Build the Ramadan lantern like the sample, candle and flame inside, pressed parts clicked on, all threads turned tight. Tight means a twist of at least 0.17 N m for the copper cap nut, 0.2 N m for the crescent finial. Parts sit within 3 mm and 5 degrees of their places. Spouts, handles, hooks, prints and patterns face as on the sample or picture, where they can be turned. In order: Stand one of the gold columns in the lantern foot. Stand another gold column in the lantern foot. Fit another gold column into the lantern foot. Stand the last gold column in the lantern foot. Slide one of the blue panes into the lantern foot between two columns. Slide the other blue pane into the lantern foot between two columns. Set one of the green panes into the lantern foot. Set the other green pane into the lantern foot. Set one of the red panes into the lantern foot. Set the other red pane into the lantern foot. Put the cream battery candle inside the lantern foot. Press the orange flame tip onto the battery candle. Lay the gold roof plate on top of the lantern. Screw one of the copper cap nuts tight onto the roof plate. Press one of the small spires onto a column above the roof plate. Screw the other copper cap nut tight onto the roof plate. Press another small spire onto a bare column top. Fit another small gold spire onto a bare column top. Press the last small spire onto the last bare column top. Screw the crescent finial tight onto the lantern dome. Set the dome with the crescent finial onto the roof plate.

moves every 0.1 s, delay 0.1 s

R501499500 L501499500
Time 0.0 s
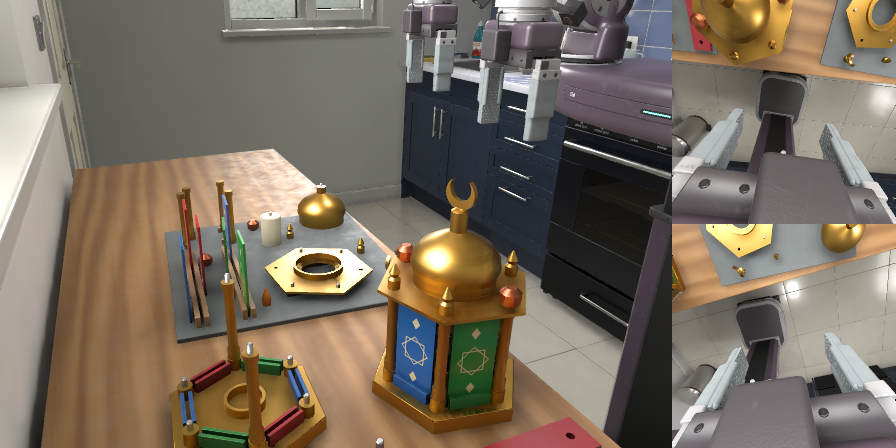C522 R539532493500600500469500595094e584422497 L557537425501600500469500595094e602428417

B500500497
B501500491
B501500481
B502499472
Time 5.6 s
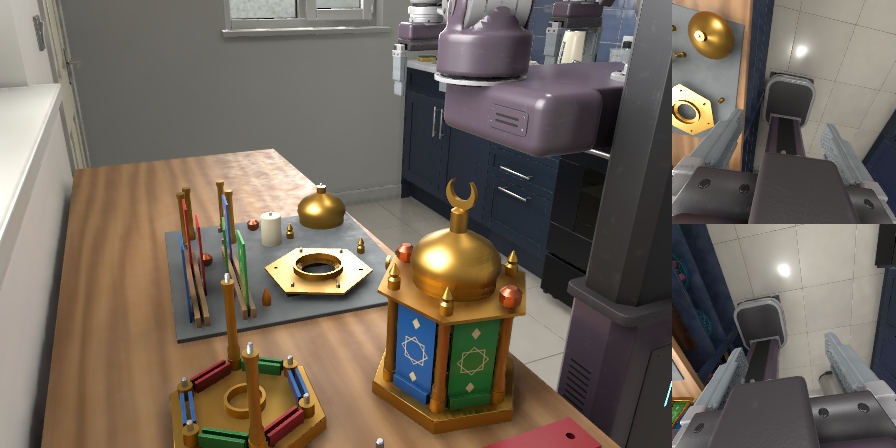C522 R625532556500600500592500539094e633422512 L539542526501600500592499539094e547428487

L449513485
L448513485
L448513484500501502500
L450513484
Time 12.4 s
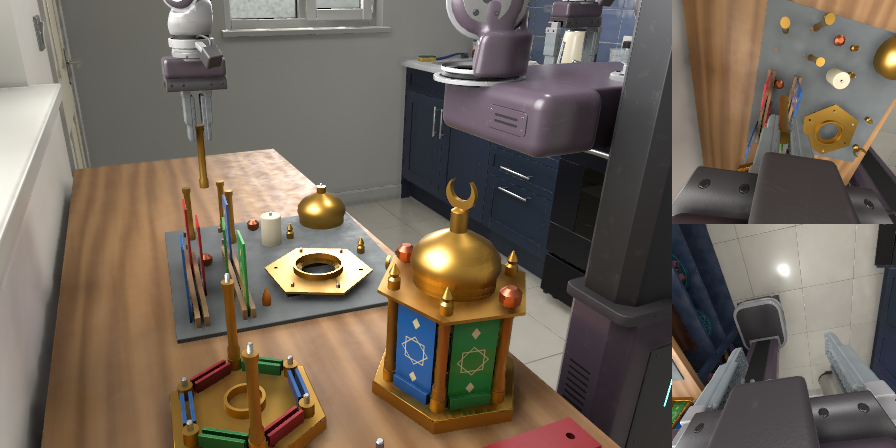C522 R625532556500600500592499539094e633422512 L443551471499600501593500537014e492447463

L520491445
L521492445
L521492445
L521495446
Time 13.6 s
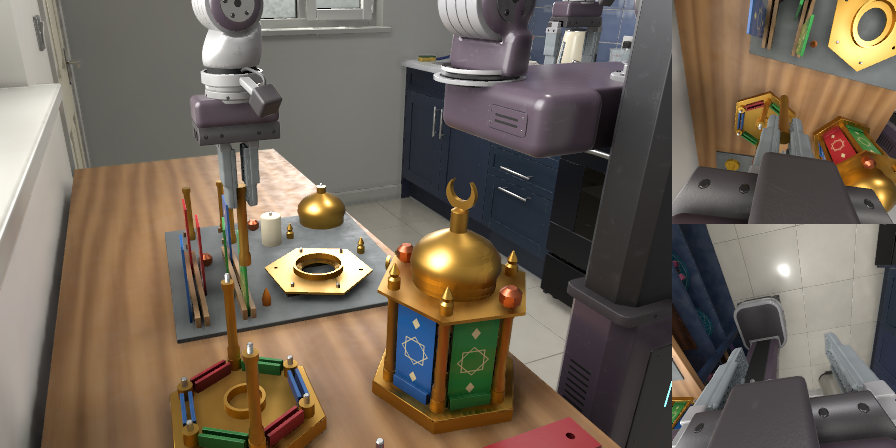C522 R625532556500600500592500539094e633422512 L472557406500600501593500537014e505441427

L526522453498499500500
L526522453
L525522454
L524521458
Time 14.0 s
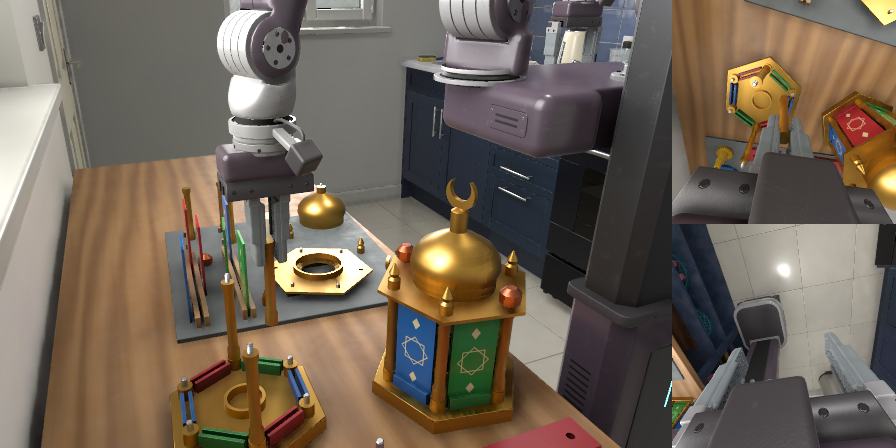C522 R625532556500600500592500539094e633422512 L482567387500600501593500538014e507448412

L521518464
L516513472
L511508482
L506504491
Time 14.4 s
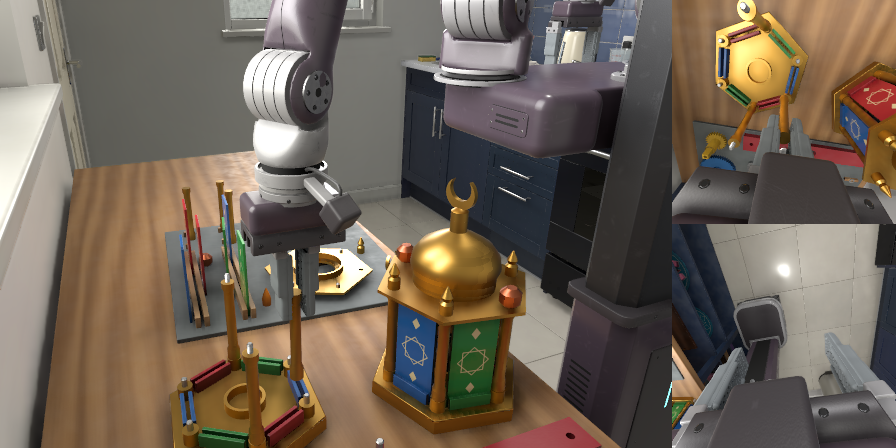C522 R625532556500600500592500539094e633422512 L490574373500600500593500538014e511456401

hold
L501499500
L501499501
hold
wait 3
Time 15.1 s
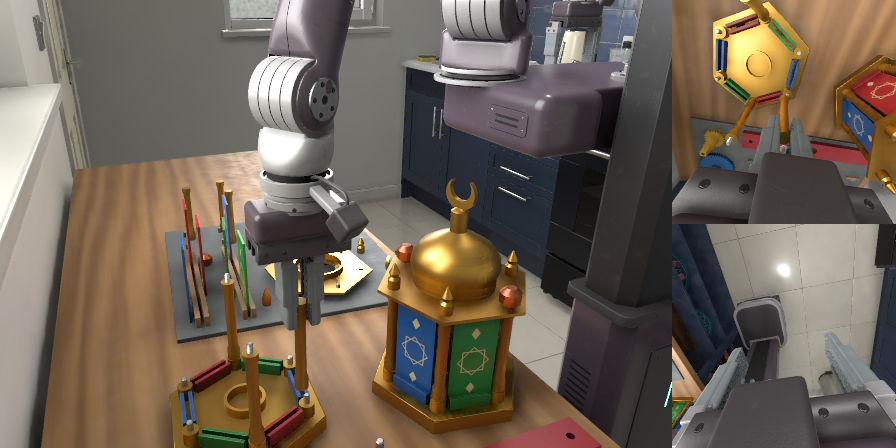C522 R625532556500600501592499539094e633422512 L491575371500600500593500538014e512457399

L500499502
hold
hold
hold
L504504501
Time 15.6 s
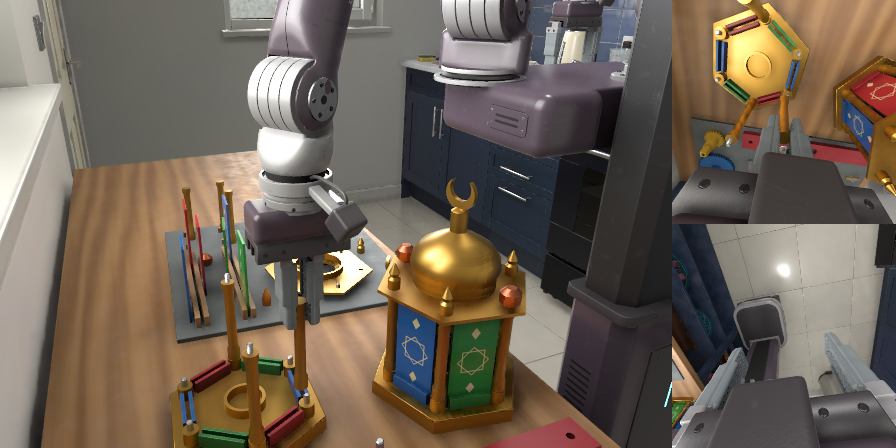C522 R625532556500600501592499539094e633422512 L491575372500600500593500538014e512457400

L506508502
L504508502
L502506501
L501507501
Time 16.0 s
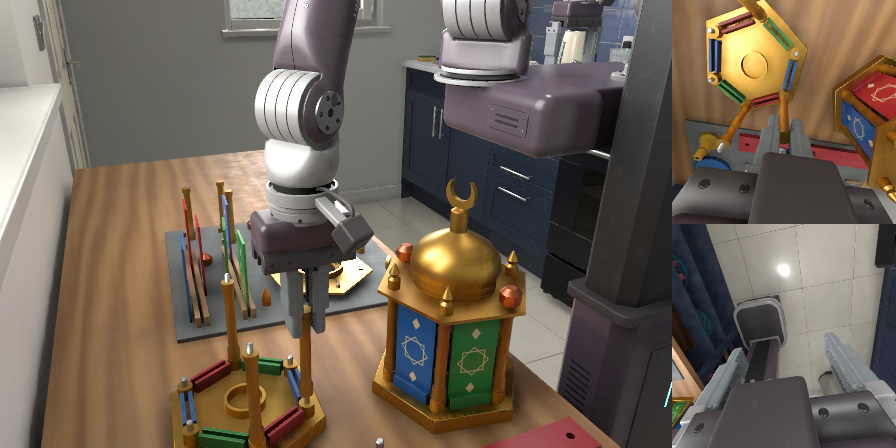C522 R625532556500600501592500539094e633422512 L492578372500600500593500538014e512459399

L501509501
L501510501
L501510501
L501513501
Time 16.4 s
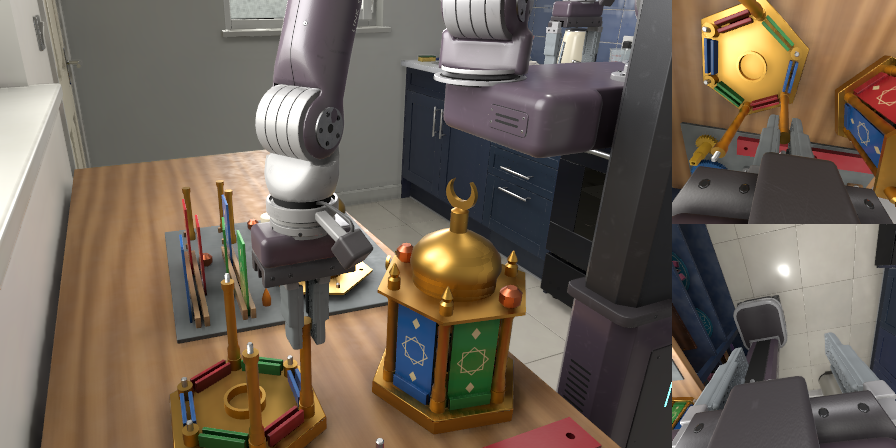C522 R625532556500600500592500539094e633422512 L492581372500600500593500538014e511462397

Re500501500 L501517501e494512493
L501518502
hold
hold
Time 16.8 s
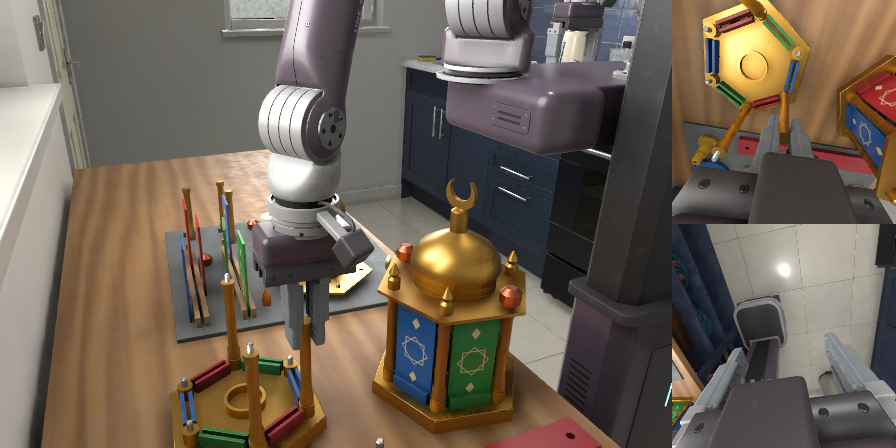C522 R626532557500600500592500539094e633422512 L492581372499600499593502537014e510462396

L502516502
L501508502
L501501502
L501499502
